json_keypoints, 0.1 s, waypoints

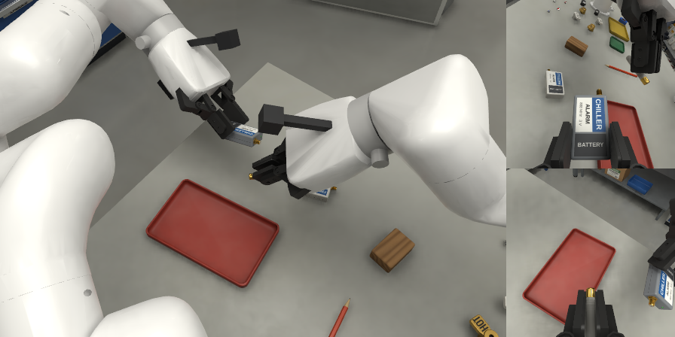R 457 195 1005, 8 72 -69, 100 -2 9, 8. L 578 263 967, -65 -62 -44, -76 48 44, 34. Camera 101 216 1559, 54 1 -84, 0 -100 -1
{"right": {"points": [448.1, 108.5, 1087.2, 443.4, 195.4, 1003.4, 470.9, 194.9, 1005.9]}, "left": {"points": [656.3, 337.6, 1019.8, 557.8, 276.1, 979.3, 598.5, 250.2, 955.4]}}

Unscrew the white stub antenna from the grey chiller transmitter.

{"right": {"points": [437.6, 134.4, 1065.8, 434.9, 223.2, 984.5, 455.1, 222.5, 985.5]}, "left": {"points": [663.8, 342.8, 1008.3, 588.5, 276.2, 942.0, 604.5, 264.8, 938.3]}}
